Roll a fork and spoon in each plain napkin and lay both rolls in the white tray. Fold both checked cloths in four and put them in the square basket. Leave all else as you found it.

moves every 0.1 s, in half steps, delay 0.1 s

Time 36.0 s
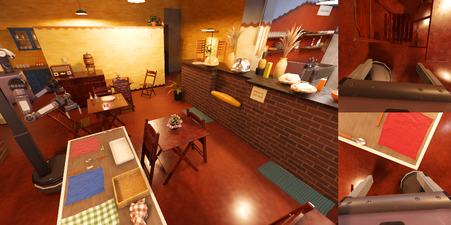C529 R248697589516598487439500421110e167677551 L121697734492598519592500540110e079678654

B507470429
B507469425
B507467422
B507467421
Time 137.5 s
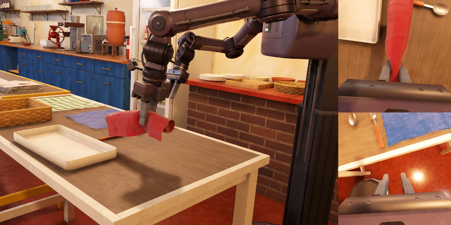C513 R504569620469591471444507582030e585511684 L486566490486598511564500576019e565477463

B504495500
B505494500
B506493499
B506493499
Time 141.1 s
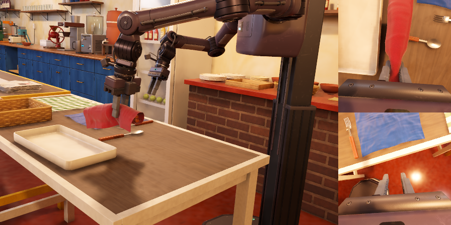C513 R482569639469591472445507583030e565511702 L463566510487598511566500576019e541477481

B508494499
B508494499
B507494499
B507494499
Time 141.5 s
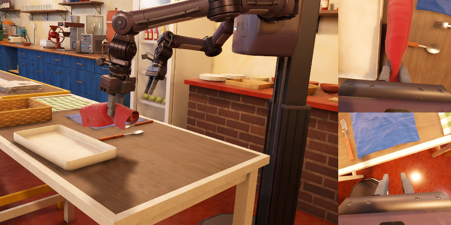C513 R478569642469591472445507583030e561511704 L459566513487598511566500575019e537477484

B507495499
B506495500
B505496500
B504497500
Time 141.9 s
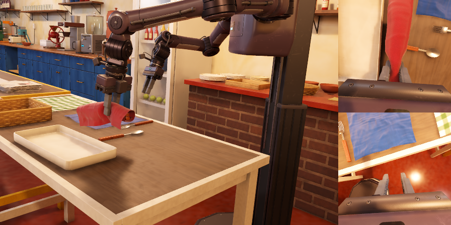C513 R475569644469591472445507583030e558511706 L456566515487598511566500575019e534477486

B504497499
B503497499
B502498500
hold
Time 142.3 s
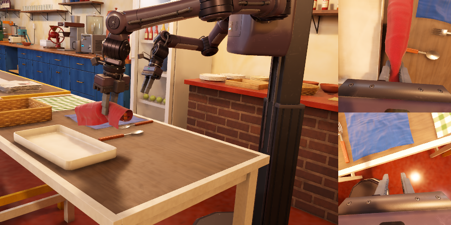C513 R474569645469591472446507584030e557511708 L454566516487598512566500575019e532477487

B501500500
B501500500
B502499500
B502498500
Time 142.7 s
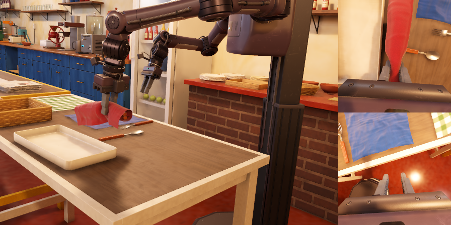C513 R474569645468591472445507584030e556511708 L454566516487598512566500575019e531477487

B503497499
B504497499
B505496500
B505496500
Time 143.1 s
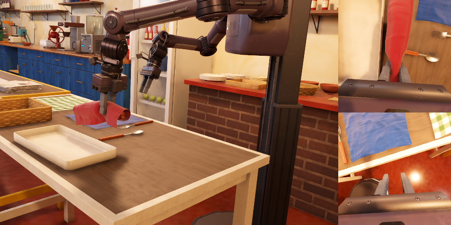C513 R472569647468591472446507584030e555511709 L452566518487598512566500575019e529477488

B505495499
B506495499
B507495499
B508494499
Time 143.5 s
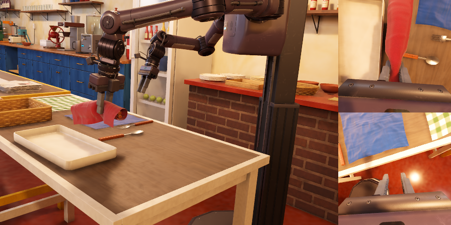C513 R469569649468591472446507584030e552511711 L449566520487598512566500575019e527477490

B508494499
B508494500
B508494500
B508493499
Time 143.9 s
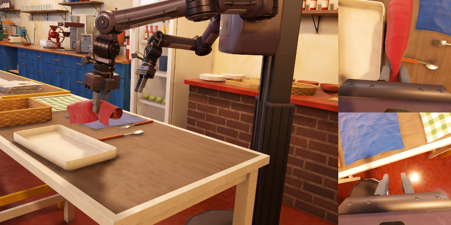C513 R465569651468591472446507584030e549511713 L445566522487598512566500575019e523477492

B508493499
B508494499
B508494499
B507494499
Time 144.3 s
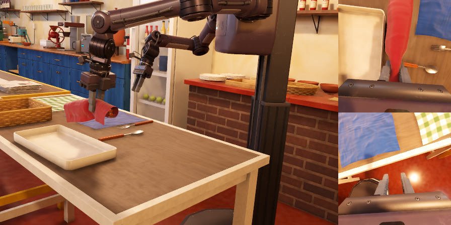C513 R462569654468591472446507584030e545511715 L441566525487598512567500575019e519477495

B507494499
B507495499
B506495500
B505496500
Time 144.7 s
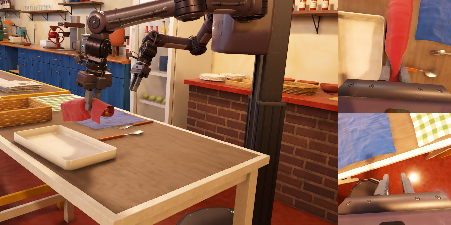C513 R459569657468591472446507584030e542511718 L437566528487598512567500574019e515477497

B505496500
B504497499
B503497499
B503498500
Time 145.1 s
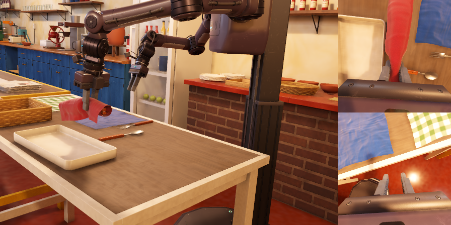C513 R456569658468591472447507584030e540511719 L435566529487598512567500574019e512477499

hold
hold
B500499499
B501499499
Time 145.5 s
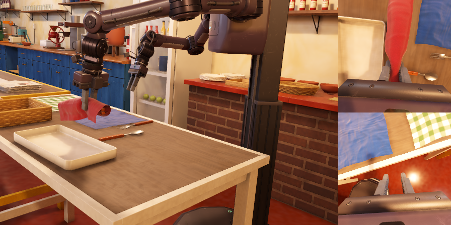C513 R456569658468591472446507584030e539511720 L434566529487598512567500574019e512477499

B503498500
B504497500
B505496500
B506495499
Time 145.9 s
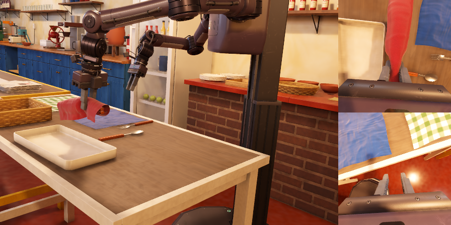C513 R455569659468591472447507584030e538511721 L433566530487598512567500574019e510477500

B507495499
B507494499
B507494500
B507494500
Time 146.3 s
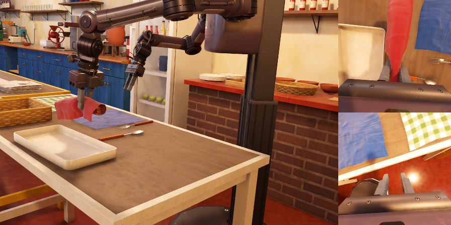C513 R451569662468591472447507584030e535511723 L429566533487598512567500574019e507477503

B508494499
B508494499
B508494499
B507494499
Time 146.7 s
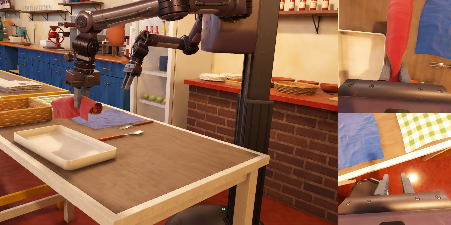C513 R448569664468591472447507584030e532511725 L426566535487598512567500574019e503477505

B506495499
B506496500
B505496500
B504497499
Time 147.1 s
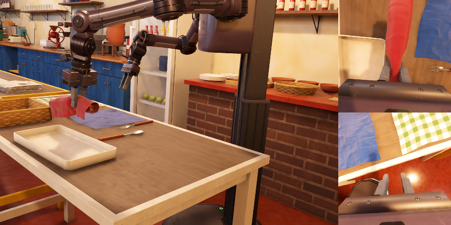C513 R445569667468591472447507585030e529511727 L423566538487598512567500574019e500477507

B502498499
hold
hold
hold
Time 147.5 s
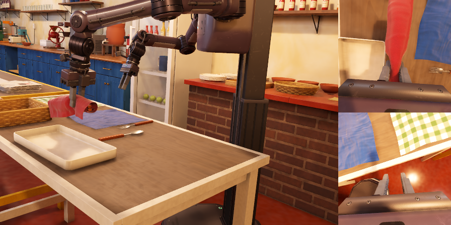C513 R444569667468591472447507585030e528511728 L421566539487598512568500574019e498477508

hold
hold
hold
hold
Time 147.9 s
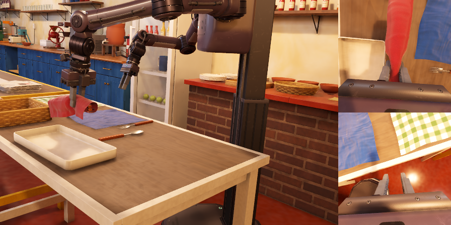C513 R444569667468591473447507585030e528511728 L421566539487598512568500574019e499477508

hold
L505500482
L507504462
L511510445
L512512433
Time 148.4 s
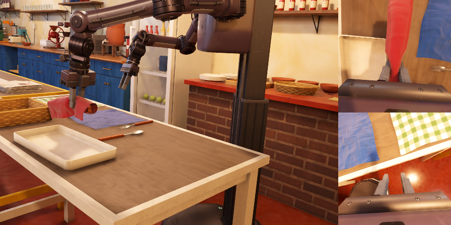C513 R444569667468591472447507585030e528511728 L422567535487598512568500574019e500477507

L514512429
L514512429
L512512429
L512512429
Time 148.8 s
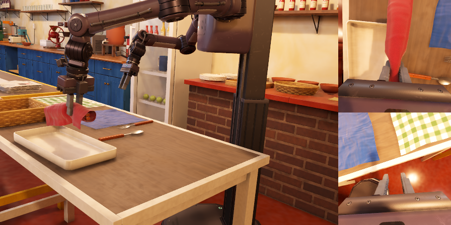C513 R444569667468591473447507585030e528511728 L424569522487598512568500574019e504478503

L512512429
L512512431
L512514433
L511516439
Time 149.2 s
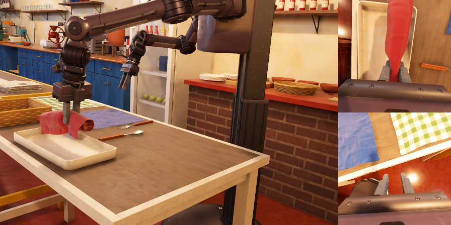C513 R444569667468591473447507585030e528511728 L426573504487598512568500574019e505479501

L506520452
L503524466
L500530476
L497534482
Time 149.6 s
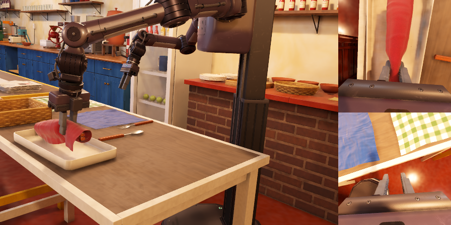C513 R444569667468591473447507585030e528511728 L427578492487598512568500574019e503482504

L497530486e466528549
L497526488e465530555
L497520488e469534558
L495512490e478534552
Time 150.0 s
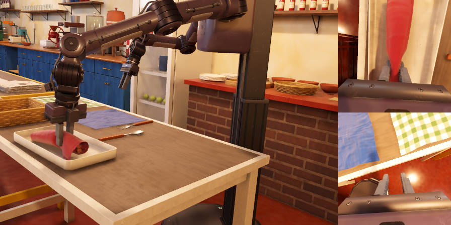C513 R444569667468591473447507585030e528511728 L425585489487598512568500574019e497488514

L493508491
L495508494
L498508494
L500508496
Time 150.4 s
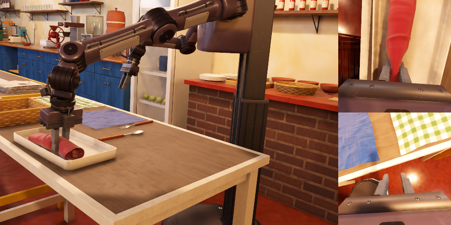C513 R444569667468591473447507585030e528511728 L423589486487598512568500574019e494494521

L502506498
L504502500e502502496
Le502500496
L506502500
